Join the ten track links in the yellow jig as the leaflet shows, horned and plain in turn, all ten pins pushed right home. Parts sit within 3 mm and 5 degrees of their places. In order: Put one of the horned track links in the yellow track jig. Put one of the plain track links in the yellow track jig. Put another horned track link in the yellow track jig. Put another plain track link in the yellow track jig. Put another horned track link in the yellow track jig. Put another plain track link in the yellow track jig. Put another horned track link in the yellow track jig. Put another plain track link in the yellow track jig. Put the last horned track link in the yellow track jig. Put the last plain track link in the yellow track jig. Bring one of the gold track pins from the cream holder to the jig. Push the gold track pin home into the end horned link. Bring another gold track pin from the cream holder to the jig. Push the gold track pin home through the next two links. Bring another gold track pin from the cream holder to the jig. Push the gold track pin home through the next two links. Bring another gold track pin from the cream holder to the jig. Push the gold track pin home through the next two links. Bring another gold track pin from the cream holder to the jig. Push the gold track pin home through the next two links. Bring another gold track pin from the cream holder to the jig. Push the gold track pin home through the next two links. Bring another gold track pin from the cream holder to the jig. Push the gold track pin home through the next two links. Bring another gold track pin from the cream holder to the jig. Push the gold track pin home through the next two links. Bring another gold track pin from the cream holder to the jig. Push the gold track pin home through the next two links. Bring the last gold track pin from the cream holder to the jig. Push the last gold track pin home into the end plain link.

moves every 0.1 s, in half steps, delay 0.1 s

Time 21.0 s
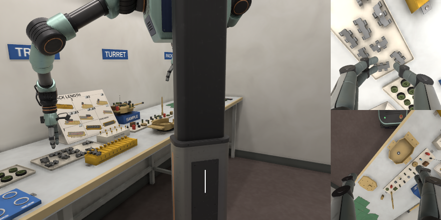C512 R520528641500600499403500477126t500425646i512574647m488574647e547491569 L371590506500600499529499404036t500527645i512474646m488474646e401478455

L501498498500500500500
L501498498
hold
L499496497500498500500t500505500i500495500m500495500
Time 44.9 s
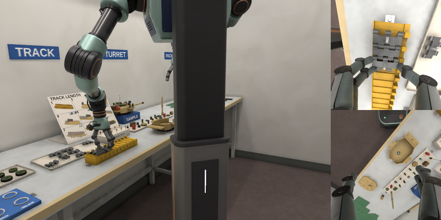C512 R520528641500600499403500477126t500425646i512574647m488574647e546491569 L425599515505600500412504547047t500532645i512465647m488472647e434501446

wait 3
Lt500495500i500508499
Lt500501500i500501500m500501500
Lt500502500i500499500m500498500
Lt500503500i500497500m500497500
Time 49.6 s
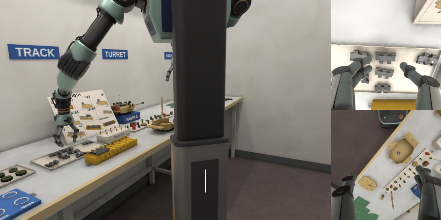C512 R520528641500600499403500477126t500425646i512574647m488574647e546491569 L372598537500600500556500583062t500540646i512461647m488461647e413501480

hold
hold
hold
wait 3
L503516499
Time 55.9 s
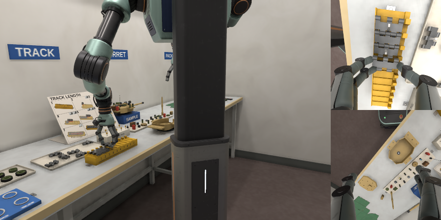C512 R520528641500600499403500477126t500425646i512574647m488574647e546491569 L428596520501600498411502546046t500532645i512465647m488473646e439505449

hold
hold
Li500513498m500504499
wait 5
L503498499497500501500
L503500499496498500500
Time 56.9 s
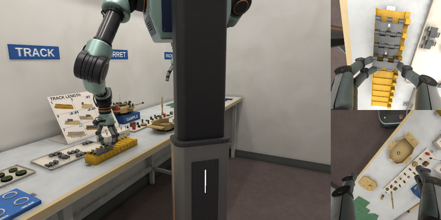C512 R520528641500600499403500477126t500425646i512574647m488574647e546491569 L428596520501600498411502546046t500532645i512465647m488473646e439505450

L503502499
L502504497
L499504497
L498504499
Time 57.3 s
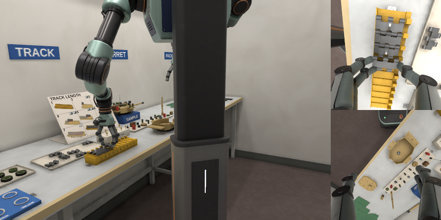C512 R520528641500600499403500477126t500425646i512574647m488574647e546491569 L428597520501600496411503545046t500532645i512465647m488473646e440506451

L501502498
L506500497
L506500497
L501502498
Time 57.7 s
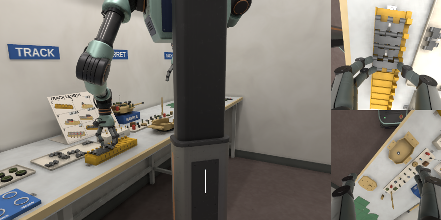C512 R520528641500600499403500477126t500425646i512574647m488574647e546491569 L428598520501600496411503545046t500532645i512465647m488473646e441506451

L500504500
L500506500
L501504498
hold
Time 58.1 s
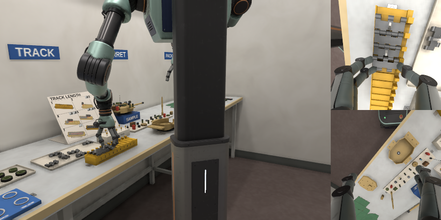C512 R520528641500600499403500477126t500425646i512574647m488574647e546491569 L428599520501600496411503545046t500532645i512465647m488473646e441506451

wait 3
Lt500495500i500507499m500502500
Lt500499500i500501500m500501500
Lt500502500i500498500m500498500
L501500498t500503500i500497500m500497500
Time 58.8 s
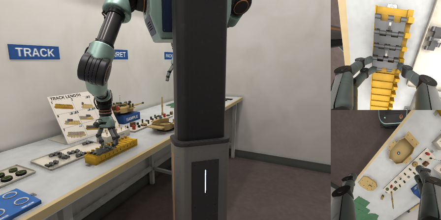C512 R520528641500600499403500477126t500425646i512574647m488574647e546491569 L428599520501600496411503545049t500534645i512463647m488472646e441506451

Lt500504500i500496500m500496500
Lt500507500i500494500m500490500
Lt500508500i500498499
Lt500508500
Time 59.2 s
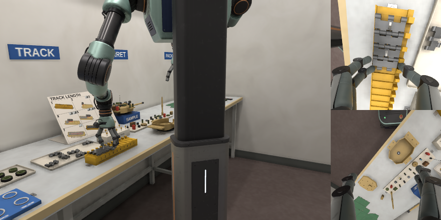C512 R520528641500600499403500477126t500425646i512574647m488574647e546491569 L428599520501600496411503545059t500538645i512459647m488464646e441506451

Li500502500
Lt500504500
L501486498t500502501m500499501
L501464498500498500500t500499501
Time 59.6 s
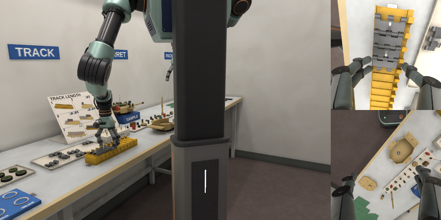C512 R520528641500600499403500477126t500425646i512574647m488574647e546491569 L428598520501600496411503545066t500544645i512460647m488461646e441506451

L485452498501478503500t500497501
L455458497501444503500t500497500
L432472498501416503500
L425490498501404503500
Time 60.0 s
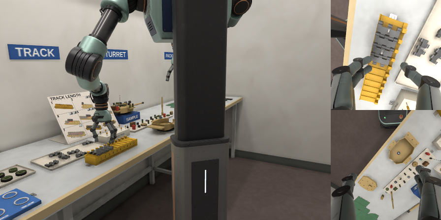C512 R520528641500600499403500477126t500425646i512574647m488574647e546491569 L418590520501600497400501503063t500541646i512461647m488461647e428500449

L422500499502400504500
L422502499502398504500
L423506497503400502500
L427514499503402502500
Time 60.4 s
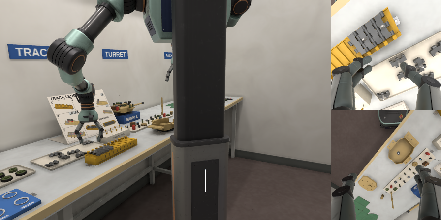C512 R520528641500600499403500477126t500425646i512574647m488574647e546491569 L401592520500600499423500437063t500541646i512461647m488461647e416493452

L441524498502420501500
L464534498502450501500
L488532497502480501500
hold
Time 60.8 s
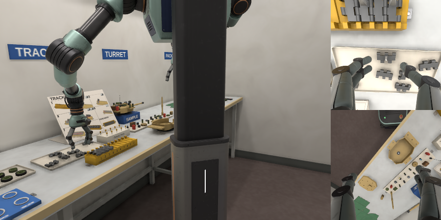C512 R520528641500600499403500477126t500425646i512574647m488574647e546491569 L394598520500600500446500416063t500541646i512461647m488461647e416496456

L503502499499500502500
hold
hold
hold
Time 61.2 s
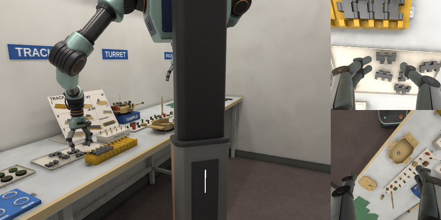C512 R520528641500600499403500477126t500425646i512574647m488574647e546491569 L394598520500600500446500416063t500541646i512461647m488461647e417497457

hold
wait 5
L501512498
L501526498
L501532498501500498500
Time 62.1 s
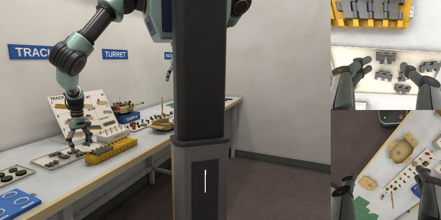C512 R520528641500600499403500477126t500425646i512574647m488574647e546491569 L394601520500600500446500416063t500541646i512461647m488461647e419499458

L501532498
L502528497
L503520499
L504508498
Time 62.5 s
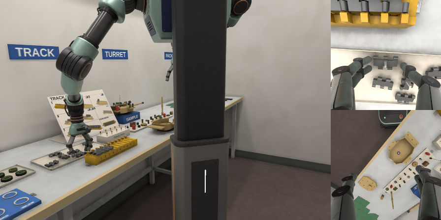C512 R520528641500600499403500477126t500425646i512574647m488574647e546491569 L394607520501600500446500416063t500541646i512461647m488461647e422502461

hold
hold
L501500498
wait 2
Lt500492500i500508500m500508500
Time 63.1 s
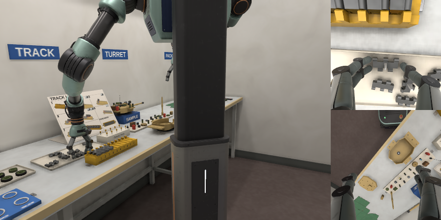C512 R520528641500600499403500477126t500425646i512574647m488574647e546491569 L394607520501600500446501416063t500541646i512461647m488461647e422502461

Lt500488500i500512500m500512500
Lt500488500
Lt500497499i500502499m500502499
Lt500493498i500506498m500500499
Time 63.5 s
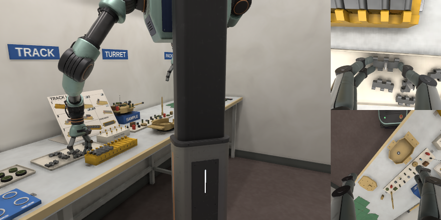C512 R520528641500600499403500477126t500425646i512574647m488574647e546491569 L394607520501600500446500416050t500534646i512465647m488470647e422502461

Lt500490497i500509498m500501499
hold
Lt500489498i500513498m500506499
hold
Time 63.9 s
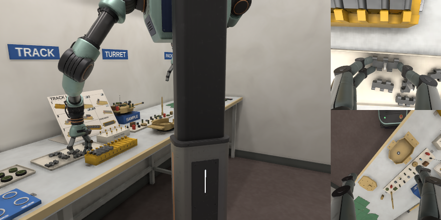C512 R520528641500600499403500477126t500425646i512574647m488574647e546491569 L394608520501600500446501416048t500533645i512465646m488470646e422502461

Lt500489498
L501486498i500512499m500501500
L501466498
L504442500502504501500i500515498
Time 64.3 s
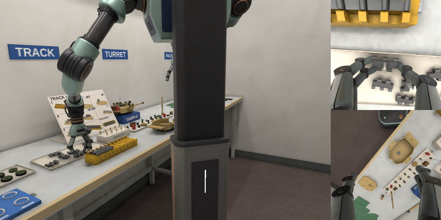C512 R520528641500600499403500477126t500425646i512574647m488574647e546491569 L394605520501600500446500416047t500532645i512464647m488472646e420501460

L515420502502514501500
L537424503500538500500
L565450507498568499500
L581474512497588498500
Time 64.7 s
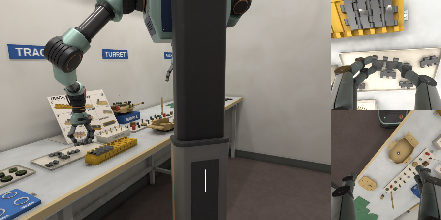C512 R520528641500600499403500477126t500425646i512574647m488574647e546491569 L401591521500600500426500433047t500532645i512464647m488472646e415493453

L585490512497594498500
L585496512498594499500
L587498513499598497500
L584500514498594496500
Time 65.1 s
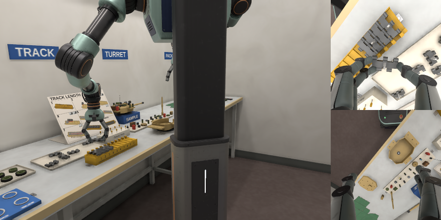C512 R520528641500600499403500477126t500425646i512574647m488574647e546491569 L421590524501600498400501504047t500532645i512464647m488472646e428501452

L583504513498590496500
L562514508499570497500
L536526505498540499500
L513526501500514500500
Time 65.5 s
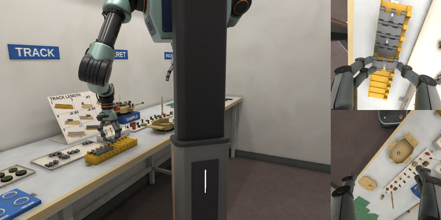C512 R520528641500600499403500477126t500425646i512574647m488574647e546491569 L431594526501600496410503544047t500532645i512464647m488472646e443509454

hold
L500502496500500500500
hold
hold
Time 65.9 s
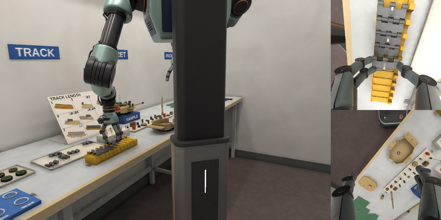C512 R520528641500600499403500477126t500425646i512574647m488574647e546491569 L431596526501600496410503544047t500532645i512464647m488472646e445509455

hold
hold
hold
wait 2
L500498500
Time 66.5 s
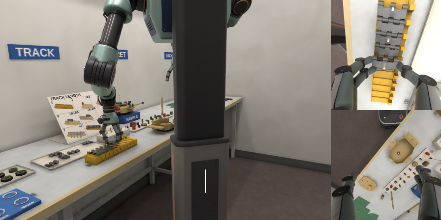C512 R520528641500600499403500477126t500425646i512574647m488574647e546491569 L431596526501600496410503544047t500532645i512464647m488472646e444509455

hold
hold
L501498498
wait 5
L504500498500504500500
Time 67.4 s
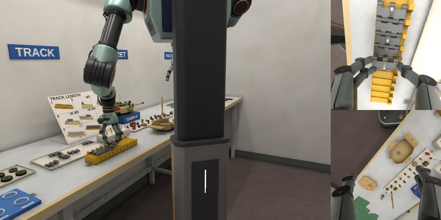C512 R520528641500600499403500477126t500425646i512574647m488574647e546491569 L431596526501600496410503544047t500532645i512464647m488472646e444509455

L504502498499506502500
L503504499
L503504499
L500504500
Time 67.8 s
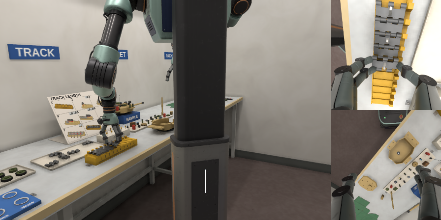C512 R520528641500600499403500477126t500425646i512574647m488574647e546491569 L431597526500600495411503546047t500532645i512464647m488472646e445510455

L500502500i500516496m500501500
L503500499
L506500497
L505502496i500515497
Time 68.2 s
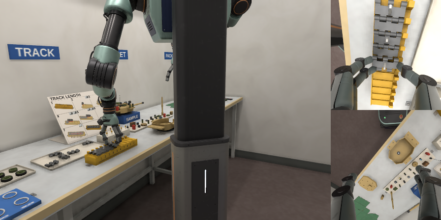C512 R520528641500600499403500477126t500425646i512574647m488574647e546491569 L431597526501600495411503546047t500532645i512465647m488472646e446510456

L501502498
L500504500
L500506500
hold
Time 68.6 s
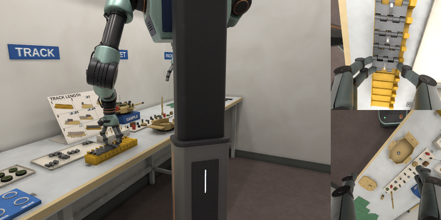C512 R520528641500600499403500477126t500425646i512574647m488574647e546491569 L431599526500600495411503546046t500532645i512465647m488472646e446510456

L501500498
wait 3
Lt500495499i500507499
Lt500501500i500501500m500501500
Lt500502500i500499500m500498500
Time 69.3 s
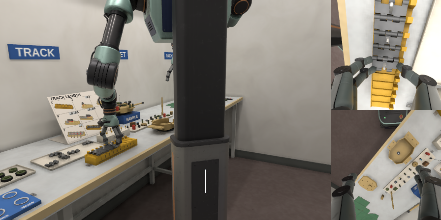C512 R520528641500600499403500477126t500425646i512574647m488574647e546491569 L431599526500600495411502546047t500532645i512464647m488472646e446510456

Lt500503500i500498500m500497500
Lt500504500i500497500m500495500
Lt500508500i500494500m500490500
Lt500509501i500495500
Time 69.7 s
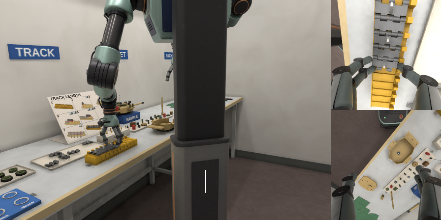C512 R520528641500600499403500477126t500425646i512574647m488574647e546491569 L431599526500600495411502546055t500536645i512460647m488467646e446510456

Lt500509501i500499500
Lt500507501i500502500
Lt500503500m500498501
L501488498t500498500
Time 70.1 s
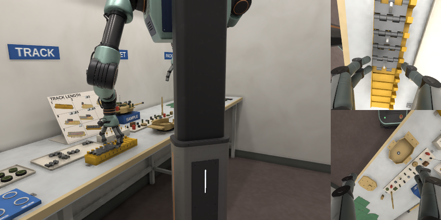C512 R520528641500600499403500477126t500425646i512574647m488574647e546491569 L431599526500600495411503546067t500544646i512459647m488461646e446510456

L501468498
L481454496500488500500
L447456495500470500500
L413470494502454501500
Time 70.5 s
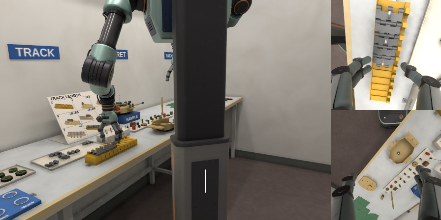C512 R520528641500600499403500477126t500425646i512574647m488574647e546491569 L424591525501600496406502534065t500542646i512460647m488460647e438507454

L395488495502444504500
L382498492502436504500
L384500493502436501500
L382500492502436501500
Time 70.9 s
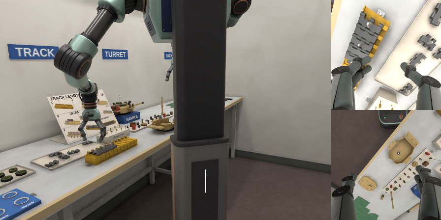C512 R520528641500600499403500477126t500425646i512574647m488574647e546491569 L400591524501600497401501489065t500542646i512460647m488460647e418497456

L384500493502436504500
L382498492502436504500
L382498492503436502500
L389506492503440502500
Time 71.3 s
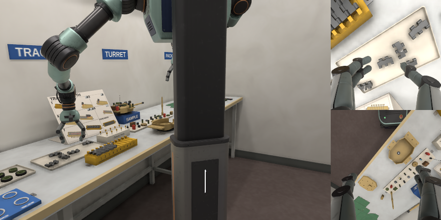C512 R520528641500600499403500477126t500425646i512574647m488574647e546491569 L378591523501600499413500451065t500542646i512460647m488460647e407491463

L394516492503442502500
L421526494501456503500
L458534497501476503500
L492528498
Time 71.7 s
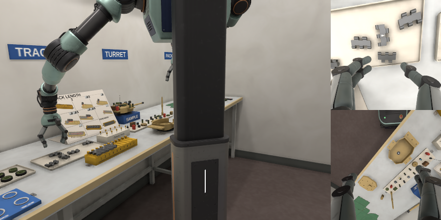C512 R520528641500600499403500477126t500425646i512574647m488574647e546491569 L360596522500600500433500426065t500542646i512460647m488460647e407494473

L504514498
L504500498499500502500
hold
hold
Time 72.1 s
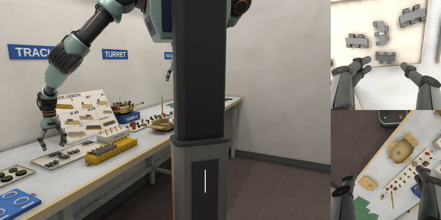C512 R520528641500600499403500477126t500425646i512574647m488574647e546491569 L361598522500600500433500426065t500542646i512460647m488460647e408496475

hold
hold
hold
hold
hold
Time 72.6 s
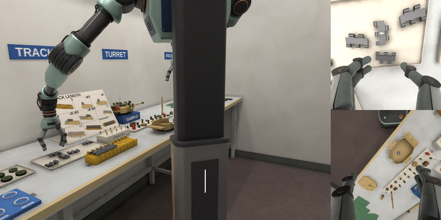C512 R520528641500600499403500477126t500425646i512574647m488574647e546491569 L361598522500600500433500426065t500542646i512460647m488460647e408496475

hold
hold
L503496499
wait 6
L504512498
L504526498
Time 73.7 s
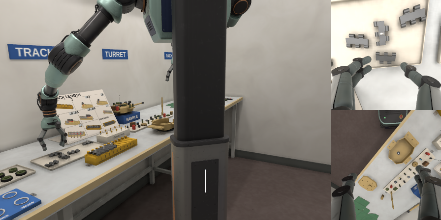C512 R520528641500600499403500477126t500425646i512574647m488574647e546491569 L361600522500600500433500426065t500542646i512460647m488460647e408496475

L503532499
L501530498
L501526498
L501520498
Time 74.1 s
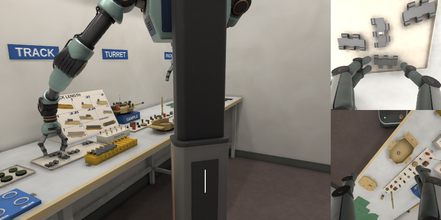C512 R520528641500600499403500477126t500425646i512574647m488574647e546491569 L361606522500600500433500426065t500542646i512460647m488460647e411500482

L504510498500500500500
hold
L502498497
hold
hold
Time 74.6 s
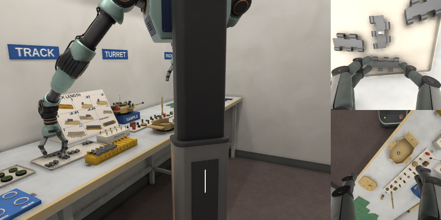C512 R520528641500600499403500477126t500425646i512574647m488574647e546491569 L361607522500600500433500426065t500542646i512460647m488460647e411500483

Lt500492500i500508500m500509500
Lt500488500i500512500m500512500
Lt500488500i500512500m500512500
Lt500498499i500502499m500501499
Lt500495498i500505498m500499499
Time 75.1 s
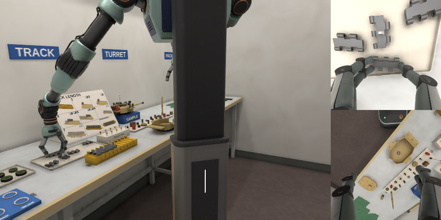C512 R520528641500600499403500477126t500425646i512574647m488574647e546491569 L361607522500600500433500426050t500534646i512465647m488469647e411500483

Lt500491497i500509498m500501499
L503498499m500504499
Lt500489498i500512498m500506499
Li500513498
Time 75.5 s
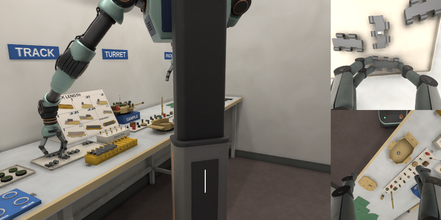C512 R520528641500600499403500477126t500425646i512574647m488574647e546491569 L361607522500600500433500426049t500533645i512465646m488470646e411500484

Lt500489498i500514498m500503500
L503484499m500501500
L501460498
L508434498502504501500
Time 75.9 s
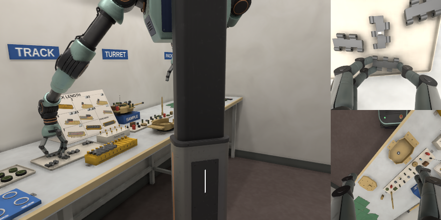C512 R520528641500600499403500477126t500425646i512574647m488574647e546491569 L361606522500600500433500425047t500532645i512465646m488472646e410499480

L525418501502512501500
L555422504500526500500
L593452510499544497500
L624480513499560497500
